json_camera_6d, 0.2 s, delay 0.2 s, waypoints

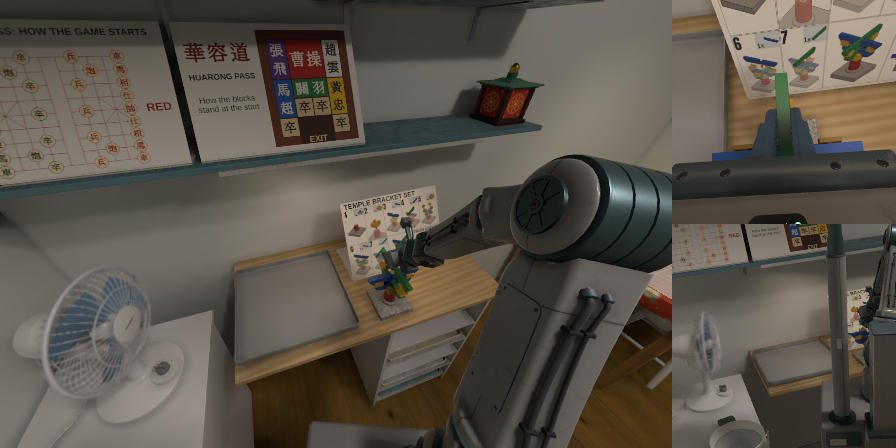R 176 114 786, -20 25 95, 95 -19 25, 13. Base. Camera 746, 0 -80 -60
{"arm": {"position": [0.176, 0.114, 0.786], "rotation": [-0.239, -0.950, 0.200, 0.951, -0.187, 0.245], "gripper": 0.013}, "base": [0.000, 0.000, 0.000]}

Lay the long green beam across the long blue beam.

{"arm": {"position": [0.174, 0.122, 0.794], "rotation": [-0.242, -0.950, 0.199, 0.950, -0.190, 0.248], "gripper": 0.008}, "base": [0.000, 0.000, 0.000]}
